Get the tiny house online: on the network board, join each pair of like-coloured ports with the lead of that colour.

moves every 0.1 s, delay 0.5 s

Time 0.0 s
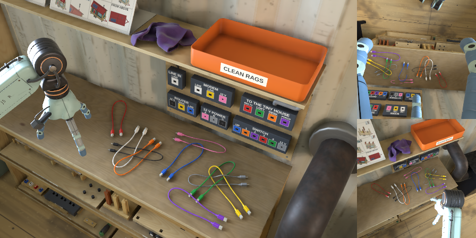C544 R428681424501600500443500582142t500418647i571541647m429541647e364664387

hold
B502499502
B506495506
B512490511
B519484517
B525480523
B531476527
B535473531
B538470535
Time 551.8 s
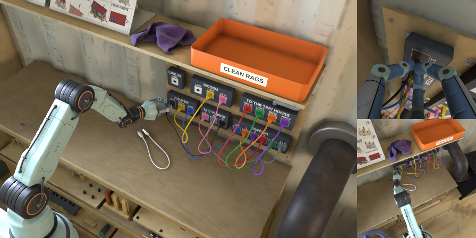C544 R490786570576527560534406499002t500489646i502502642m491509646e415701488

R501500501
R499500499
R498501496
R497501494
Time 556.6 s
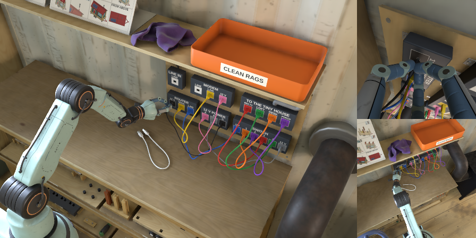C544 R490786571578524558533406495002t500489646i502502642m491510646e415702489

R498500495t499513493
hold
hold
hold
R500500502
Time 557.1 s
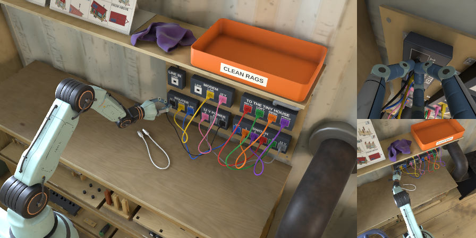C544 R490786570577524558533406496002t500489646i503502643m492510646e414702489

R501500503
R502500503
R502500503
R502500503
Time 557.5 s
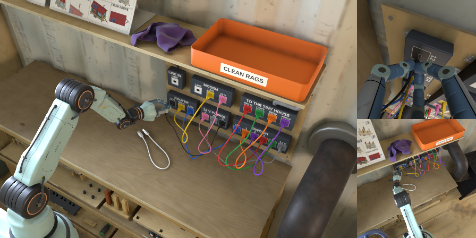C544 R490786569578524558533406496002t500489646i503502643m492510646e414701488

R502500503t499512493i493497496m515486489
R503500504
R503500505
R503501505
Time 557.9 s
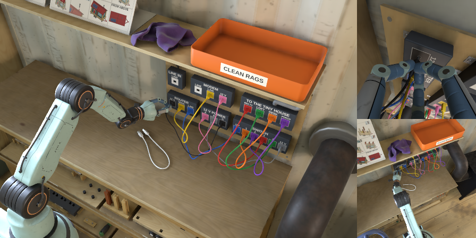C544 R490786570578524558533406495002t500489646i503501642m492510646e414702489

R504501505
hold
hold
hold
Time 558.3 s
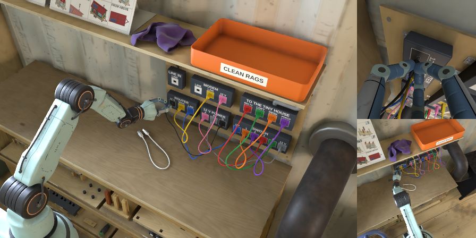C544 R490785570578525558533406495002t500489646i502501642m492510646e414702489

Rt499512494i493497497
Rt499514493i491496496m517486488
R503501504t499515492i490496494m518485486
R504500506t499515492m519485486
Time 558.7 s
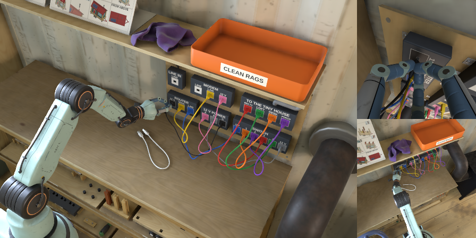C544 R490785571578524558533406496002t500489646i502501642m492510646e414702489

R505501506t499516492i490496494
R505501506t499516491
Rt499515492
Rt499515492
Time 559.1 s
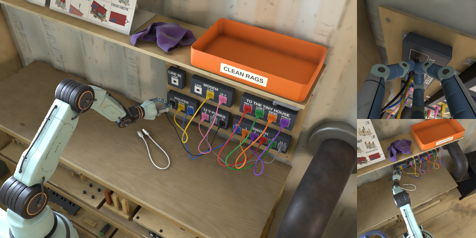C544 R490785571578524558533406495002t500489646i502501643m492510646e415702489

Rt499515492
Rt499515492
Rt499512494i493497496m515488490
R504501503t500504498i498499499m505496497
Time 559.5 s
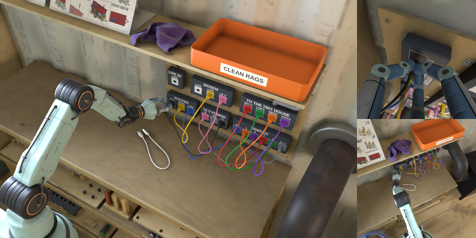C544 R490785571578525558533406496001t500489646i502501642m491510646e414702489

R502500502t500499500i501501500m499500500
R502500501t500497500i503502500m497501500
R502501500501499500500t500495500i505503501m496502500
R502502497503494498500t500493500i511506503m494501500
R501504494506489496500i511506503m494500500
R500506491508487495500t500497500i509505503m497498500
R500507489508486495500
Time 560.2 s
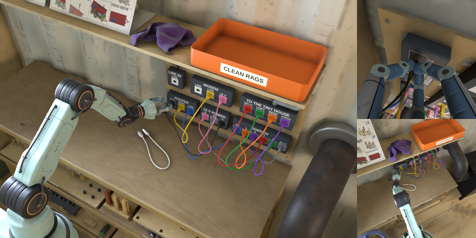C544 R490785571578525558533406496003t500488646i502501642m490510646e414702489

R500506490508486495500i503502501
R500505492508487496500i502501501m500499501
R499503495505492498500
hold
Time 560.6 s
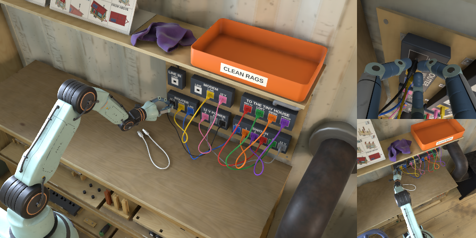C544 R491786570573519565531405494017t500481646i510506644m485511646e417703488

hold
hold
R501499499t500504501i496497500m505497500
hold
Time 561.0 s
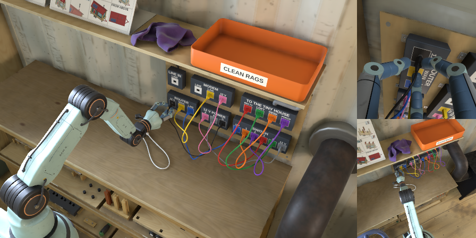C544 R490788567559506580526404488022t500480646i516509646m484510646e426708486

R501499499t500504500i496497500m505497499
Rt500506500i495498500m505497500
Rt500506500i495498500m505497500
R500500501t500505500i495498500
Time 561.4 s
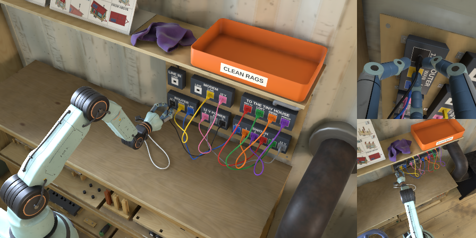C544 R490788566557505582526404488022t500480646i516510647m484509647e427709485

R500499502t500506500i495497500m500500499
R500498502t500506500i495497500
R500498503t500506497i493495496m509495496
R501498504t500516490i481488486m523487486
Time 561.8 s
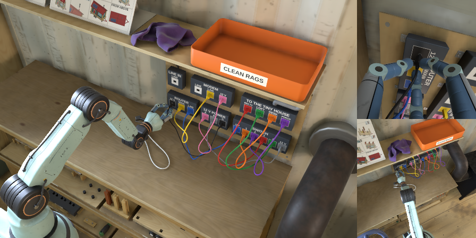C544 R490788566557505582526404488011t500485647i512507647m489506647e427708485

R502499505t500525483i471482474m534481474
R503500506t500527481i470482472m535481471
R504501508
R505501510
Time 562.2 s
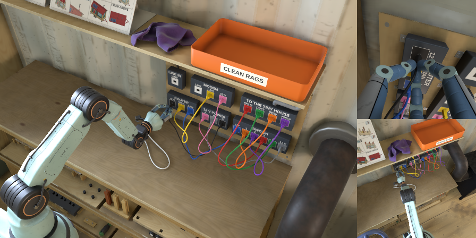C544 R490787566557505582526404488003t500491648i507505648m490505647e427708485

R506501511
R507501512
R507501512
R508501513500499500500
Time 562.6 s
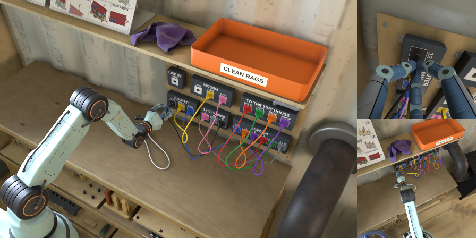C544 R490787566557505582526404487000t500492647i505504646m491504647e426708485

hold
R508501513
hold
hold
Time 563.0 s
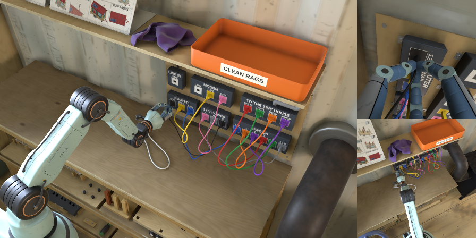C544 R491787568558505582526404487000t500492647i505504646m491504646e427709486

R505501507t500523485i473484477m531484476
R502500501t500509493i488493489m516492489
R501500499t500492498i507503498m497504498
R499500497t500487500i514508501m490508500
R493499490t500486501i516509502m488509501
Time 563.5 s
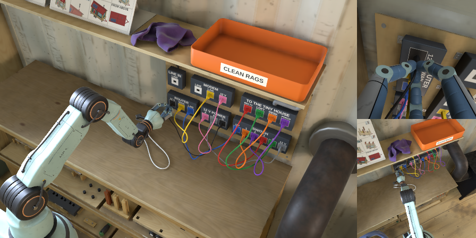C544 R491787568557505582526404487000t500492647i505504646m491503646e427709486

R488497483i511507503
R484496477499498502500t500497501i504502501m496503501
R482496474497494505500t500501500
R484497476494489509500m501500500
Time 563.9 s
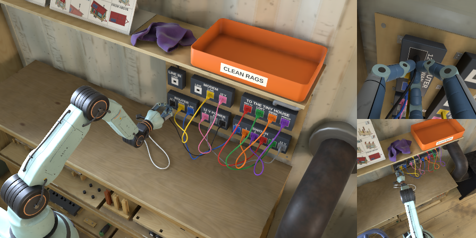C544 R491787568557505582526404488005t500488645i507504644m490504645e427708485

R488499481491484513500
R491502484489482515500
R493504486488481515500
R494505489489482515500
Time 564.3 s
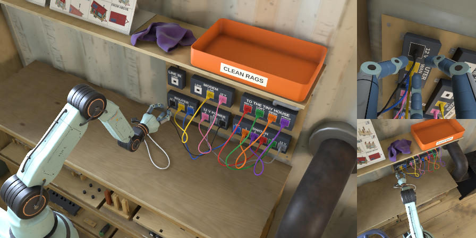C544 R485786559555507583528405490031t500476647i520512647m480512646e425704482

R496507491489483514500
R497508494489483514500
R497510495489482514500
R497512497489482514500
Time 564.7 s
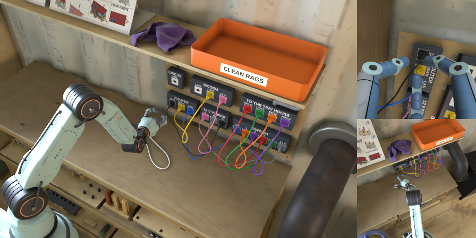C544 R479786551531527591545412511029t500478647i520511647m481512646e426694471

R498514499488482515500
R497516501488482515500
R497516502489483514500
R497517503490484514500
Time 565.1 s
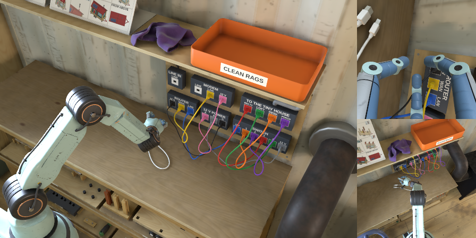C544 R476790548500545589556426538029t500478647i520511647m481512646e430693465

R496519505491486512500
R494521507495491507500
R492520508498496503500
R494512505
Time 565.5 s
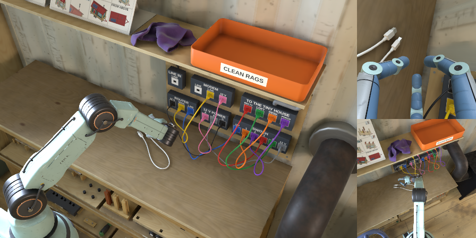C544 R474796547467556576556448564029t500478647i520511647m481512646e438702467

hold
hold
R493504500501503501500
R484508501501506501500
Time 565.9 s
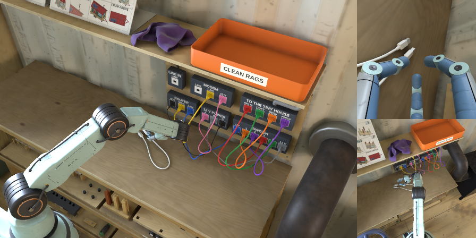C544 R471805549447558562551463578029t500478647i520511647m481512646e445718473

R479509501501507501500
R479508500501507501500
R484510504
R489511509
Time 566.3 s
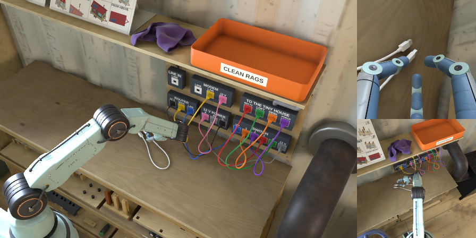C544 R470807550446557562551463578029t500478647i520511647m481512646e445720474

R493512509500500500500
R496510507
R497509504
R498510503m497500501
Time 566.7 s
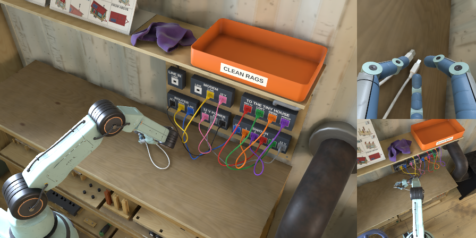C544 R462811551452555568559463572029t500478647i520511647m481512646e442715474

R499507502m496499502
Rm493499502
hold
Rm490499503
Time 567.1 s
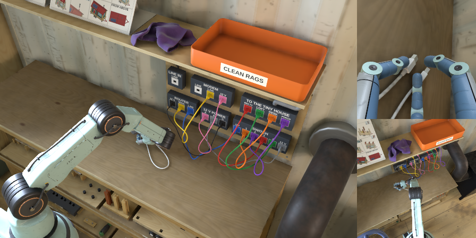C544 R459816554452555568559463572027t500478647i520511647m483511646e441717477

Rt500506500i494497500m498495502
R497502501t500504500i497499499m497497501
R495502500t500505498i493496497m502495498
R496503500t500508497i489494495m508492496
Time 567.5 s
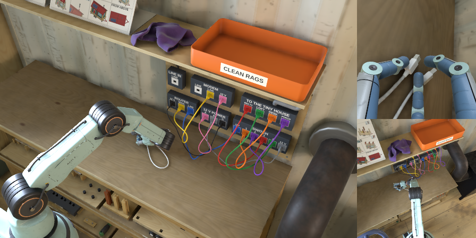C544 R459817554452555568559462571026t500478647i520511647m486512645e441719478

Rt500509496i488493494m510491495
R499503500
Rt500507497i495497498
Rt500508497m505491496
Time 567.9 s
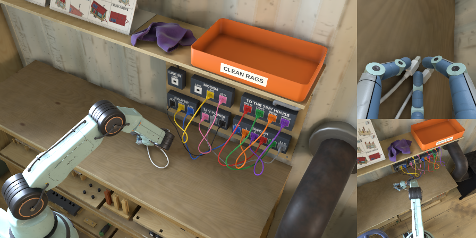C544 R458817554452555568559462571020t500482647i516509646m487511646e441718478

hold
R500498501m505491496
R500496501
Rt500507497i500501500m504491497
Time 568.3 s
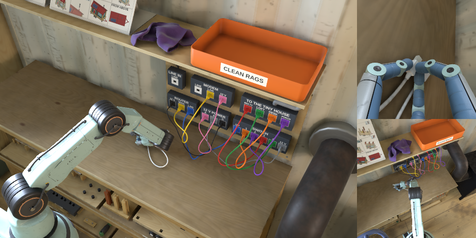C544 R458818554452555568559463572006t500485645i505503641m493510644e441719478

Rt500504498i503503502m500493499
Rt500503499i504503503m499494500
hold
hold
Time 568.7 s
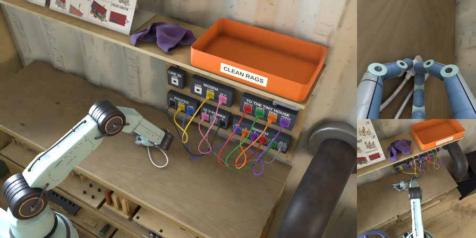C544 R458818554452555568559463572005t500485646i504502641m493510644e441719478

Rm502495498
Rm502495499
R500503500t500503499i501501501m501496499
R500506500
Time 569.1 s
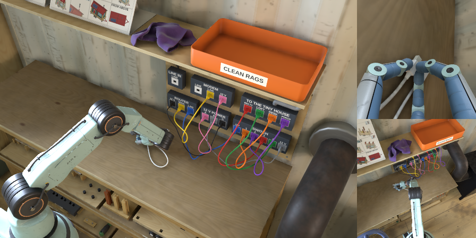C544 R458817555452555568559463572008t500484646i507504643m491510645e441718478

R500505500
hold
hold
Ri501500500m498495500
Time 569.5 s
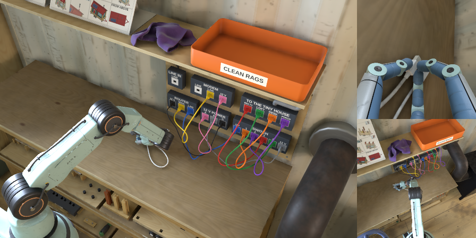C544 R458817555452555568559463572009t500484646i508505644m491509646e441718478

Rt500506498i498498499m502493498
Rt500509496i493496496m506491496
Rt500510496i492495496m507490495
R500499501
R500496501t500509496i496498498m506489495
R499496500i499500499m505490496
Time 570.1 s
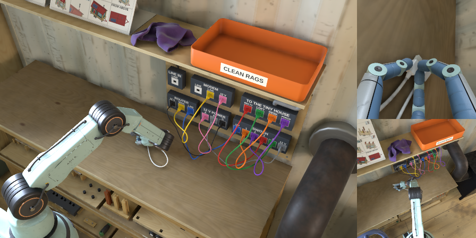C544 R458818554452555568559463572010t500484646i509505645m493510645e441719478

R499498500t500507497i501502501m503491497
hold
Rt500504499i503503503m500492499
R501499499i503503502
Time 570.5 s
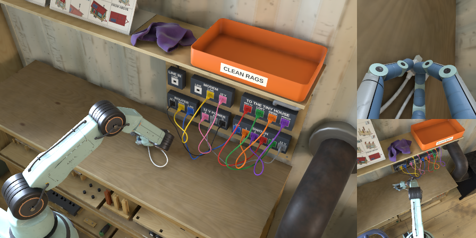C544 R458818554452555568559463572004t500486646i503501642m494511645e441719478

R503495495t500505498m501492498
R503490491500499500500t500506497i500501500
R496486485501496501500
R486484481502493501500
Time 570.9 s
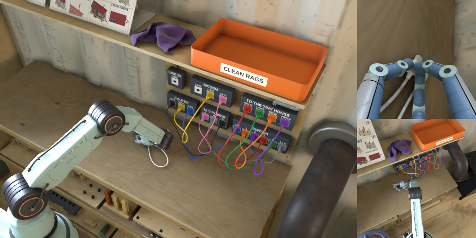C544 R457817555452555568559463572005t500486646i504501642m494511645e441718478

R477488480502489501500t500506498i499499500m504493497
R473494483502487502500
R477506488502489502500t500507497i498499499m506492496
R484515492501493501500t500508496i497498498m507491495
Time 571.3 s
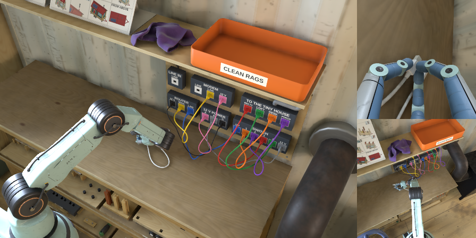C544 R458814552451555568558463572007t500485647i506504644m491510646e441716477

R491517496t500507497i499499499m506492496
R496515498t500505498i501501501m504493498
R499509499
Ri502501501
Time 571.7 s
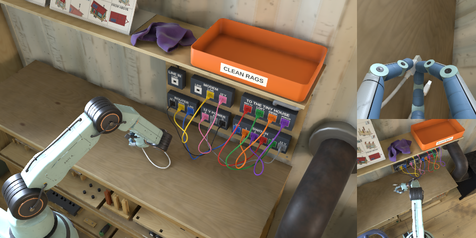C544 R448810543440552561547462579007t500485647i506503644m491510646e440711474

Rm504493497
hold
Rm504494497
Rt500502498i503502501m500496498
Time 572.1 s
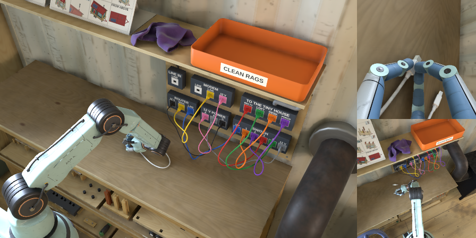C544 R444817542437551558544461581006t500486647i505503643m491510647e441715476

Rt500496499i510506502m494500499
Rt500492500i513508503m489502500
Rt500491500i511507502m489502500
Ri507504501m491502501
